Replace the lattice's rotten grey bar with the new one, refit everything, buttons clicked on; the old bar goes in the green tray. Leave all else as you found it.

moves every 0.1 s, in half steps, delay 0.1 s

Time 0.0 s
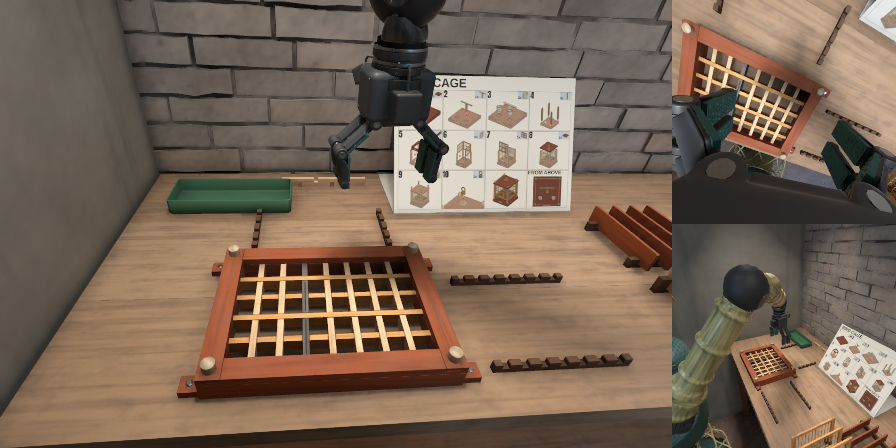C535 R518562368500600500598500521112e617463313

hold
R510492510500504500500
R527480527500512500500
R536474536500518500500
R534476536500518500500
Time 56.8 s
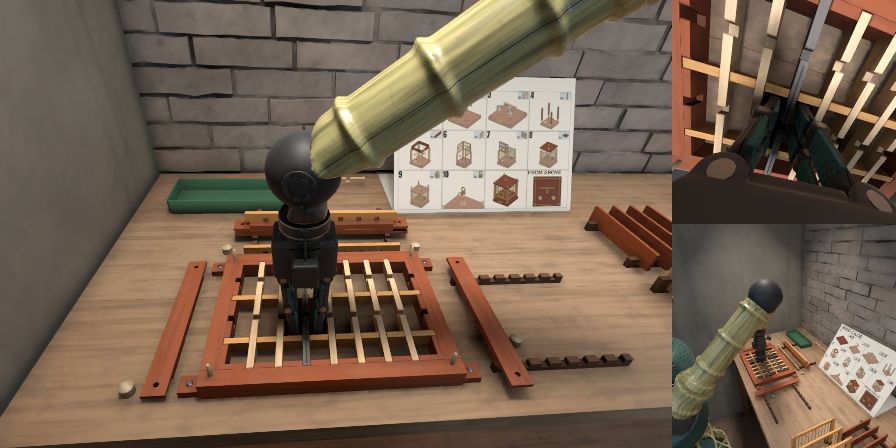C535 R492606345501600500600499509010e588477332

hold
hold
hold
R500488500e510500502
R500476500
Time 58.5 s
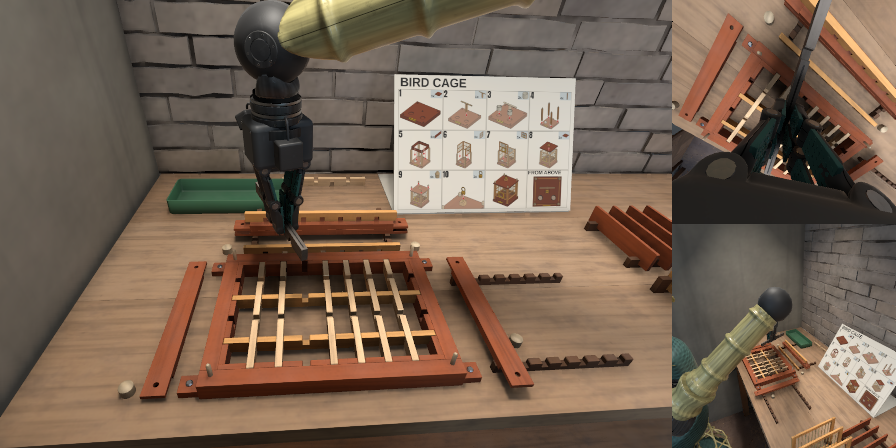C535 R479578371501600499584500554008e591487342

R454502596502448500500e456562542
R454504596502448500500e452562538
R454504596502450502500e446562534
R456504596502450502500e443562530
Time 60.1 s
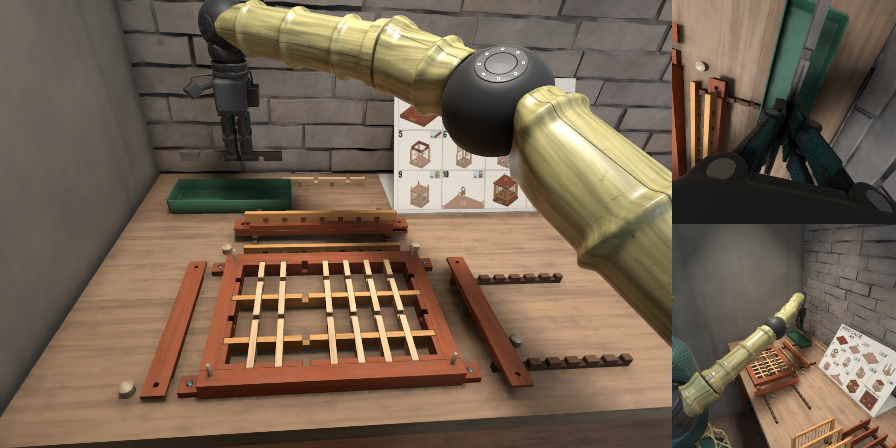C535 R452581430500600500492500600008e544530353

hold
R500524498
R500550498
R500576498e517532519
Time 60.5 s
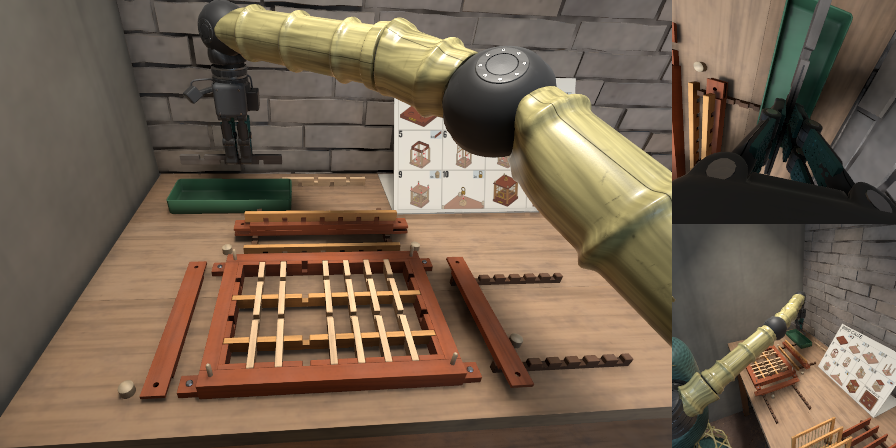C535 R452587430501600500492500600008e545531354

R500588498e519540521
R500580498
R500562498
R500540498
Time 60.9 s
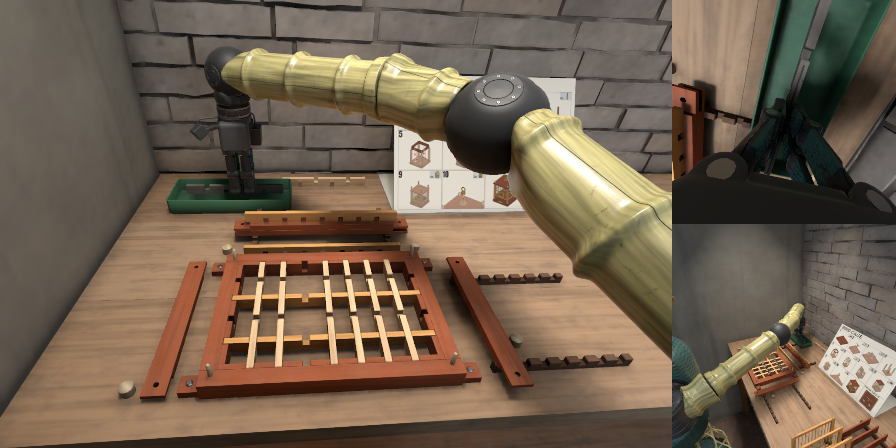C535 R452602430501600500492500600008e548537357

R500524502
R500510500
hold
hold
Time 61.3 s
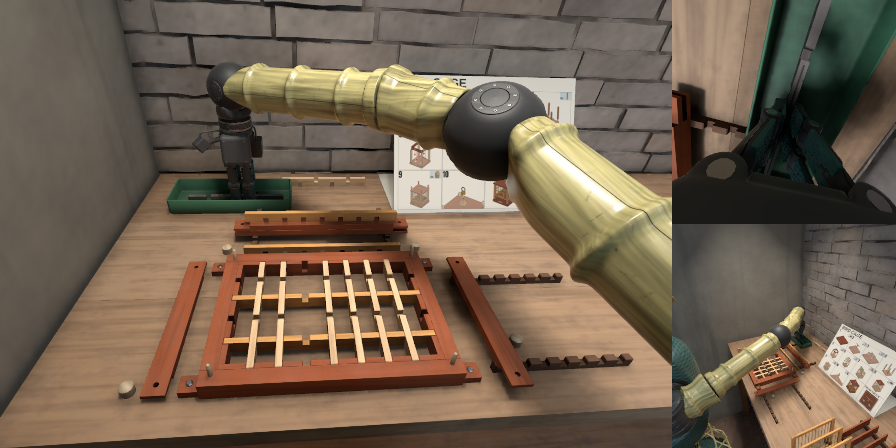C535 R452607430500600500492500600008e548540358

R500500500
R500500500500500500513
hold
hold
hold
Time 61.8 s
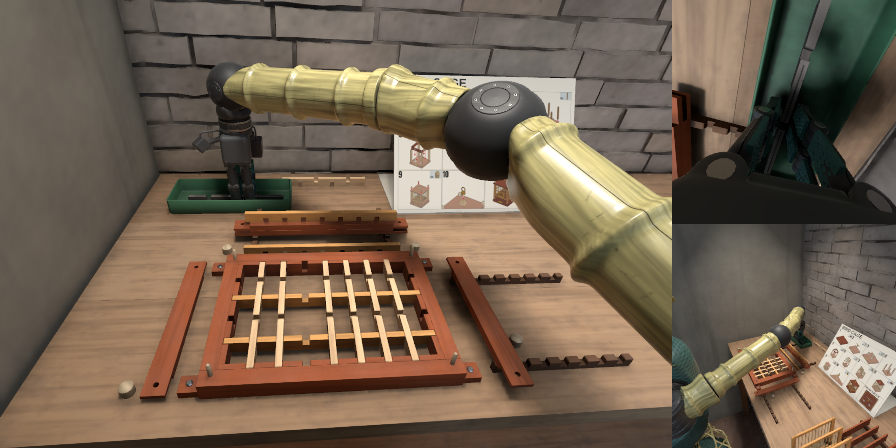C535 R452607430500600500492500600022e548540358

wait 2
R500480500
R502456500
R510428504
R521416513500500500506e506470494
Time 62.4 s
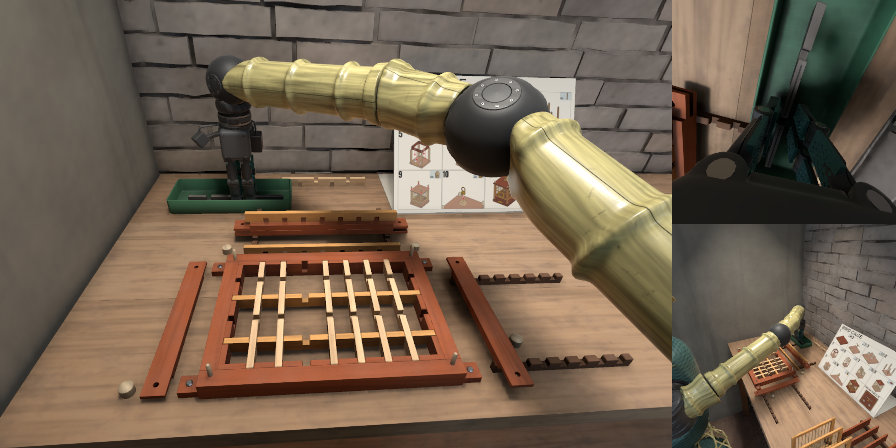C535 R452601430500600500492500600022e548535357

R545428530e522478503
R566452545
R582476554
R584492554
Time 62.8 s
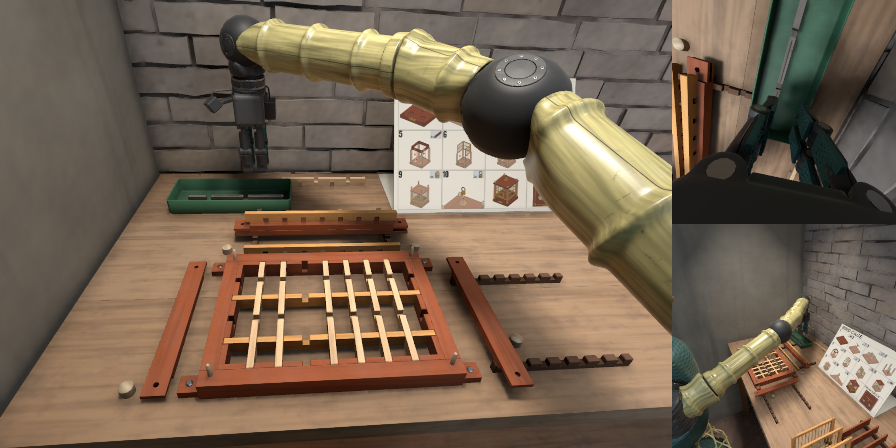C535 R461587436500600500492500600028e553532357

R584500556500498500500
R584500556e545512516
R582500552
R572502547
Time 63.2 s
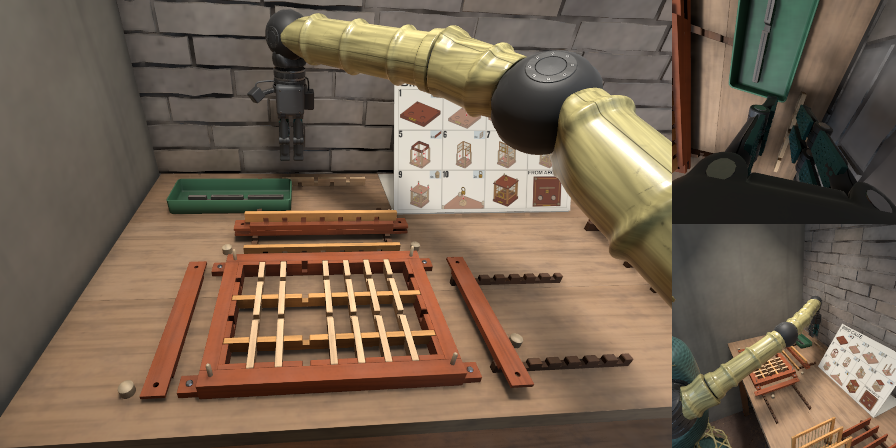C535 R482587450500600500491500600028e565533362

R551510534
R527520517
R512516509
R504504502
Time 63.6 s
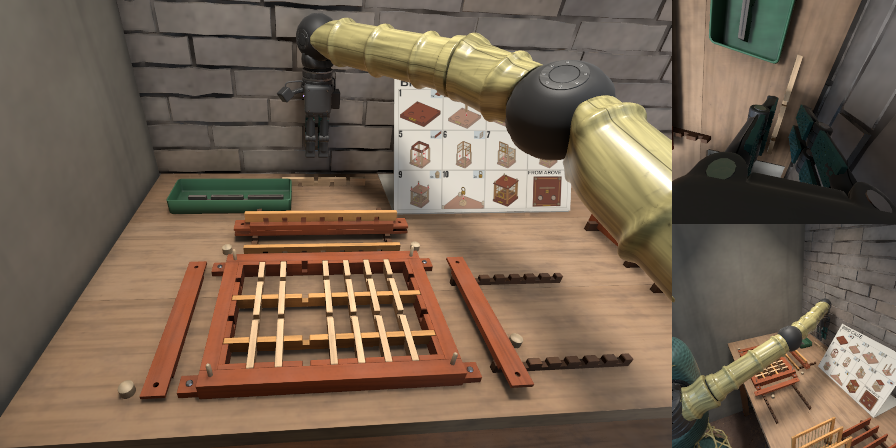C535 R491590456500600500491500600028e568535363

hold
hold
hold
R496518500500500500494
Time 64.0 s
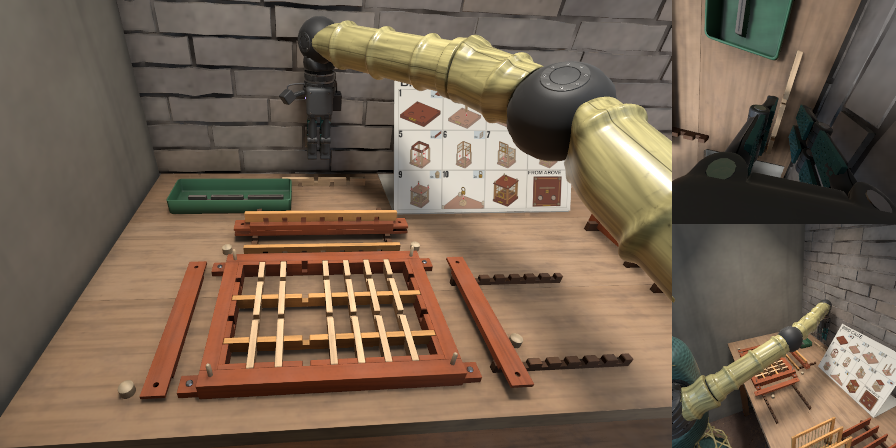C535 R492590456500600500491500600028e568535363

R492538498
R490550498
R492548498e506524506
R494546498e508526506
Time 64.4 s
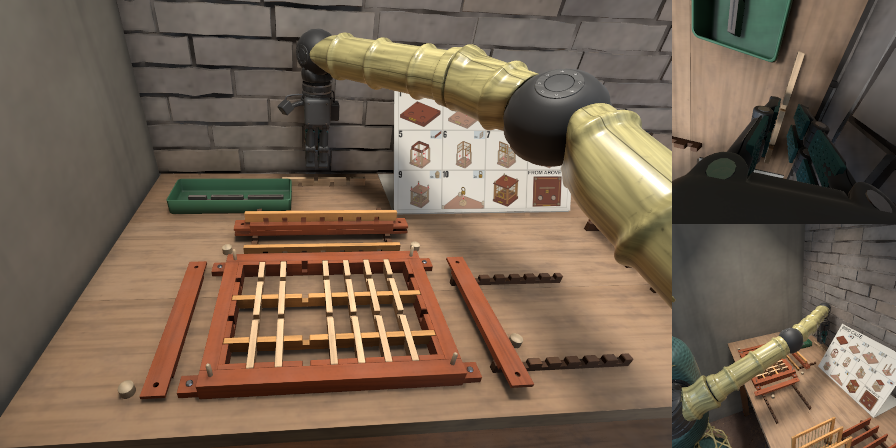C535 R490598456500600500491500600022e568539364

R496546500
R498540500
R498528498
R500512500
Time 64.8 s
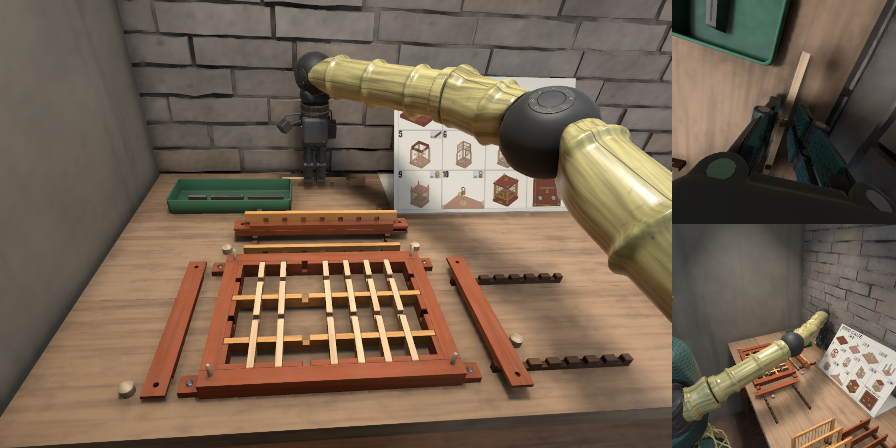C535 R489607456500600500491500600022e569543365

R500502500
hold
R500498498500500500478
hold
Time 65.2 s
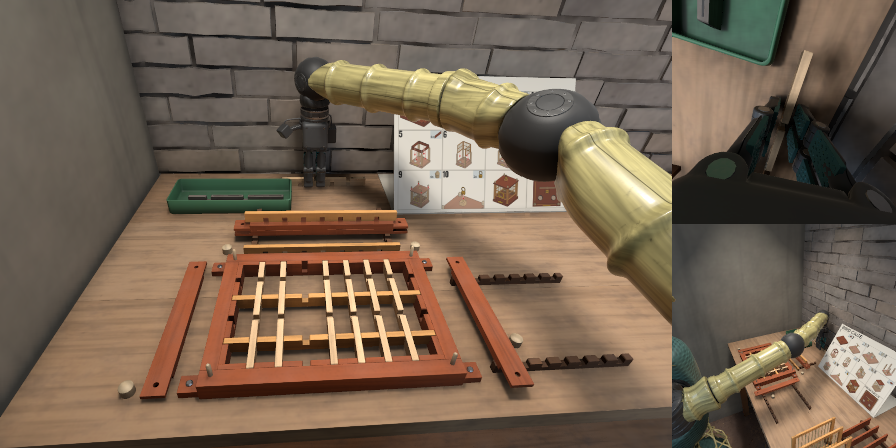C535 R489608456500600500491500600022e569543365

hold
hold
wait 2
R500494500
R500484500
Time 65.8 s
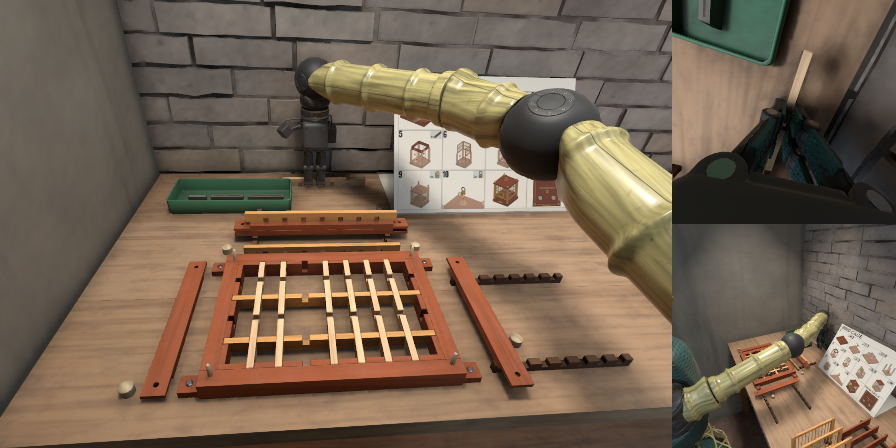C535 R489608456500600500491500600008e569543365

R498456492
R499430480500502500500
R502426454500512500500e542444494
R501444430500524500500
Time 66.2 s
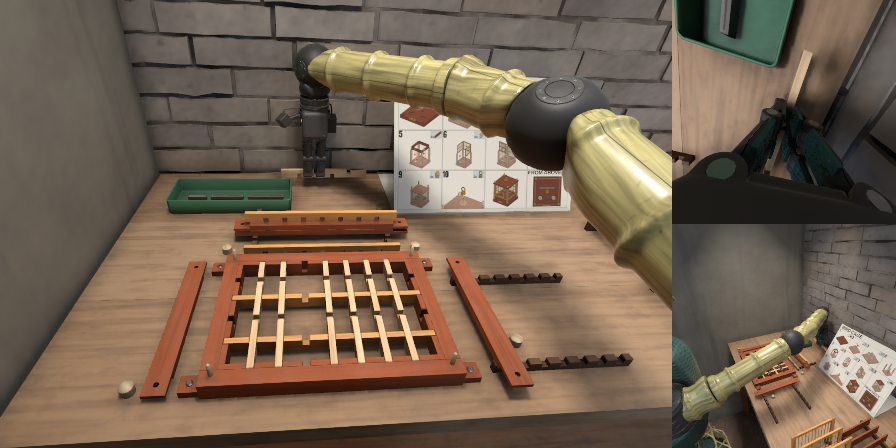C535 R489597453500600501493499600008e573534364

R504470414498538502500
R502488400498548502500
R503498392498550500500e561446487
R501500390496546500500e553452482
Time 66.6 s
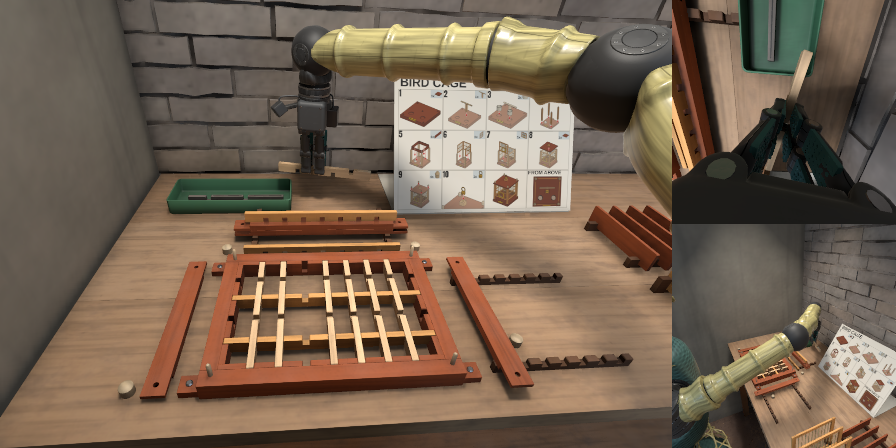C535 R490591433500600502522498597008e588520361

R501502390496546500500e543450480
R503500390496546500500e537450478
R501498390498544500500e531450475
R503500390498544500500e525448471
